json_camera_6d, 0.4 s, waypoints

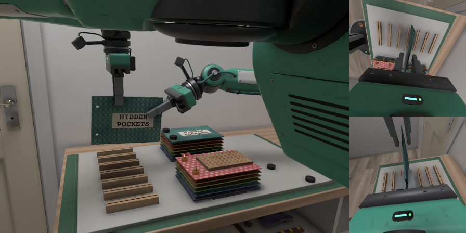R -67 -9 714, -85 49 -18, -35 -27 90, 3. L -151 -46 669, -3 96 27, -35 -26 90, 24. Base. Camera 1211, 2 -97 -26
{"right": {"position": [-0.067, -0.009, 0.714], "rotation": [-0.394, -0.825, -0.405, -0.347, -0.275, 0.897], "gripper": 0.003}, "left": {"position": [-0.151, -0.046, 0.669], "rotation": [-0.937, 0.070, -0.341, -0.347, -0.263, 0.900], "gripper": 0.024}, "base": [0.000, 0.000, 0.000]}

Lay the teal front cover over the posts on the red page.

{"right": {"position": [-0.066, -0.010, 0.715], "rotation": [-0.395, -0.826, -0.402, -0.348, -0.270, 0.898], "gripper": 0.000}, "left": {"position": [-0.151, -0.056, 0.666], "rotation": [-0.941, 0.072, -0.331, -0.338, -0.256, 0.906], "gripper": 0.024}, "base": [0.000, 0.000, 0.000]}
